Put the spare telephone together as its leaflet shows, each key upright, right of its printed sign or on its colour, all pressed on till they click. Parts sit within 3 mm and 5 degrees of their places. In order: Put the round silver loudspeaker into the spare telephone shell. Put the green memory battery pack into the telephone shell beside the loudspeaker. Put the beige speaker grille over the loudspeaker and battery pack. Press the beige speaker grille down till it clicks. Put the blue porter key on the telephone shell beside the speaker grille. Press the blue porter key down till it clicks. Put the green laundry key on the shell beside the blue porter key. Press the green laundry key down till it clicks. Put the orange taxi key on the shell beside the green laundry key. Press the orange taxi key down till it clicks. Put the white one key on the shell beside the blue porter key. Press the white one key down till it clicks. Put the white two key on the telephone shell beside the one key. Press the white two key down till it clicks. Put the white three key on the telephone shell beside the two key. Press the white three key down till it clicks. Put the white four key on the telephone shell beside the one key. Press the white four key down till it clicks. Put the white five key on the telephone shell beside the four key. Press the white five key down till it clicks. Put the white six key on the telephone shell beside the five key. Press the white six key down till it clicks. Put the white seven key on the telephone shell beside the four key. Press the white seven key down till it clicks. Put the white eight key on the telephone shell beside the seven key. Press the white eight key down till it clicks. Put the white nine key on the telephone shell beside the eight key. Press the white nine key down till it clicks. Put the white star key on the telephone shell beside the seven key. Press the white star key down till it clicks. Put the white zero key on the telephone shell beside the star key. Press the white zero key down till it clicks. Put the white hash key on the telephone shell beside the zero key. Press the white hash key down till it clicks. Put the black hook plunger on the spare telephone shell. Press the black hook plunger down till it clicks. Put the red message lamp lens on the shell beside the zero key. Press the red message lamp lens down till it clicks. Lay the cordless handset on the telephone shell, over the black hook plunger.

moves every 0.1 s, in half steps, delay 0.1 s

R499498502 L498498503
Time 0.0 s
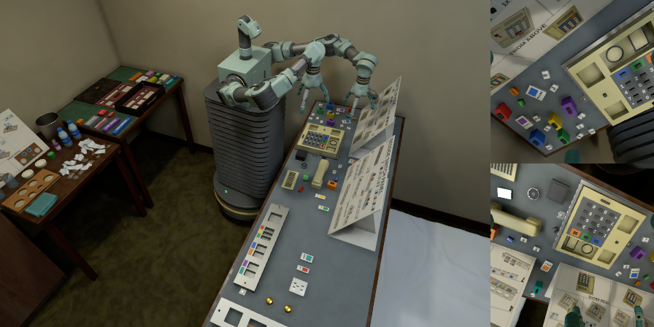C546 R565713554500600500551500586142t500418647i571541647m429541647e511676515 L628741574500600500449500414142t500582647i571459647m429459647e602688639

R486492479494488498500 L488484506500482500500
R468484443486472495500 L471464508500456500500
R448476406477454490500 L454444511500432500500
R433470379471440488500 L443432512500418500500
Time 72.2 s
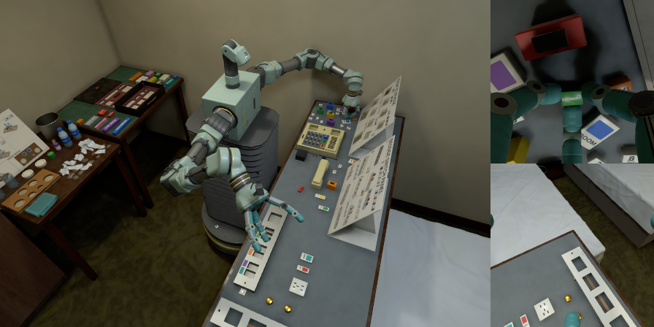C546 R510686364550549429415544470142t500418647i571541647m429541647e431701430 L638791624500600500594500466014t500517646i514489646m491495643e581718664

Li495510496
L497500500
hold
hold
L497488500
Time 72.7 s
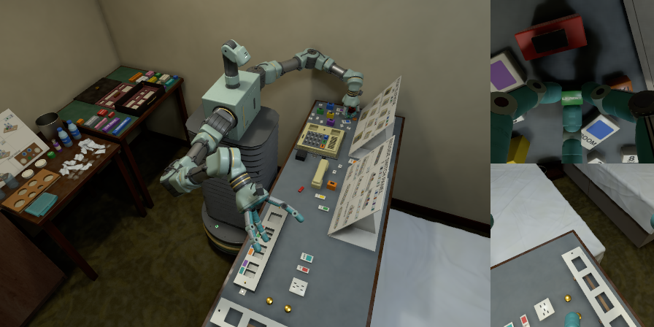C546 R510686364550549429415544470142t500418647i571541647m429541647e431701430 L638791624500600500594500466014t500517646i515490646m492495643e581718664

L497472500
L496434499500502500500
L490404493500510500500
L466400459500528500500
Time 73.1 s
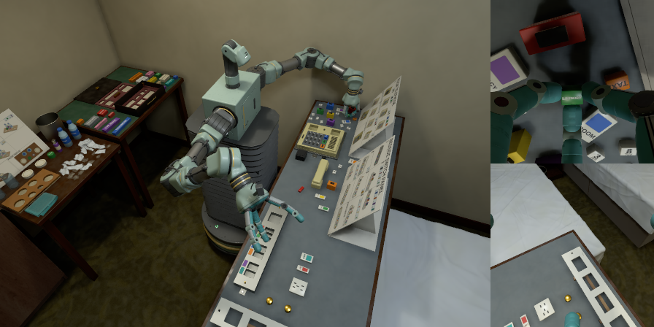C546 R510686364550549429415544470142t500418647i571541647m429541647e431701430 L638788623500600500594500466014t500517646i515490646m492495643e581716664

L438418423500546500500i495510496m501500499
L412448391500560500500
L400472377500568500500
L394488372499570502500
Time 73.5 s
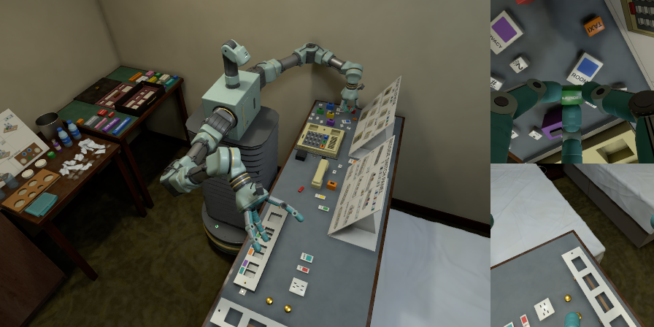C546 R510686364550549429415544470142t500418647i571541647m429541647e431701430 L628773611501600500582499443014t500517646i516491646m492495642e581709663

L392494371500570503500
L392498371499568502500
L392500371499568502500
L394504372499568502500
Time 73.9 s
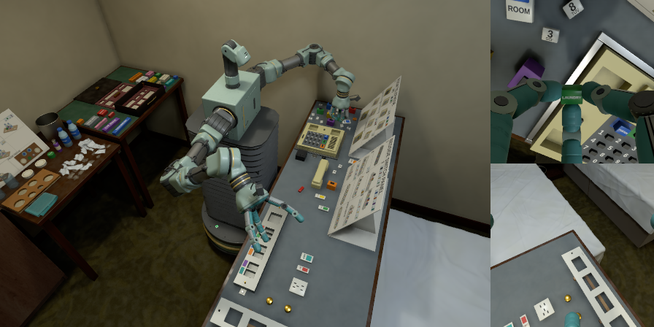C546 R510686364550549429415544470142t500418647i571541647m429541647e431701430 L613772592501600500558500418014t500517646i516491646m492495642e585709657

L397512377499566502500
L413528397499560502500m500501500
L432540421499550502500e524516418
L458536453499534502500e514510448
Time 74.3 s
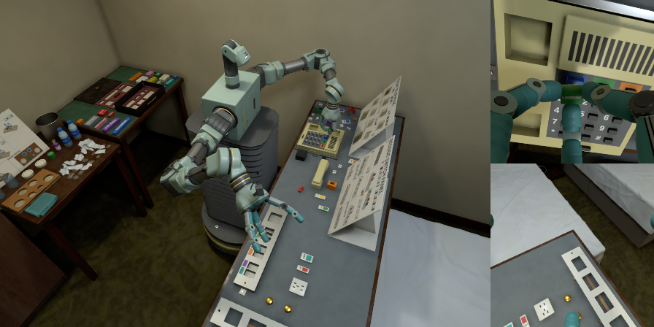C546 R510686364550549429415544470142t500418647i571541647m429541647e431701430 L596774571500600500524500403014t500517646i516491646m492495642e591709641

Li493508496e506504472
L492506494
hold
hold
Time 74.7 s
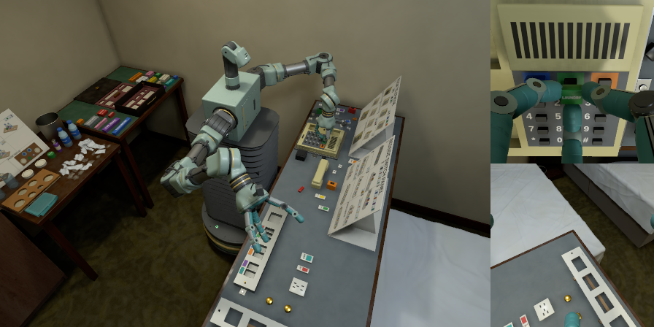C546 R510686364550549429415544470142t500418647i571541647m429541647e431701430 L591779565500600500509500400014t500517646i516491646m492495642e593710635

hold
L500506503
L502512504500498500500
L502516504
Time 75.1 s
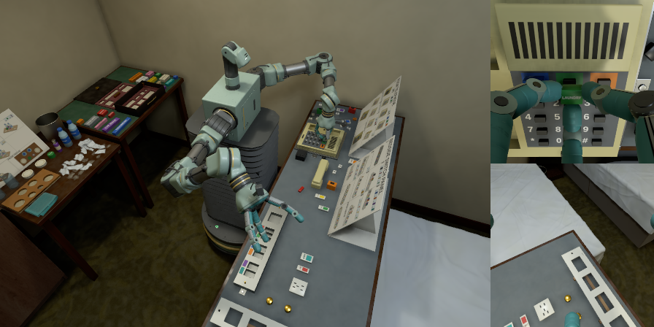C546 R510686364550549429415544470142t500418647i571541647m429541647e431701430 L591780565500600500509500400014t500517646i516491646m492495642e593710635

L502516504
L500514503
L500510503
L499506502
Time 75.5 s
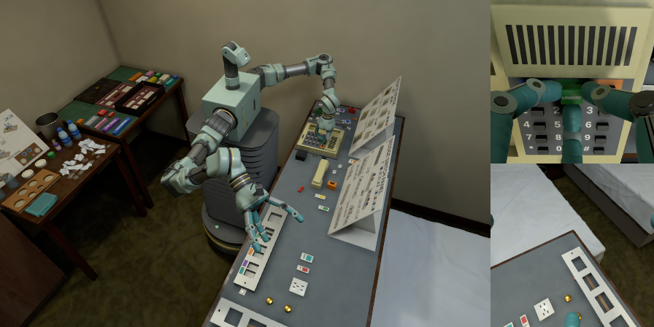C546 R510686364550549429415544470142t500418647i571541647m429541647e431701430 L591783565500600500510500400014t500517646i516491646m492495642e593712635

hold
hold
Lt500495498i495507497
Lt500498499i498502499
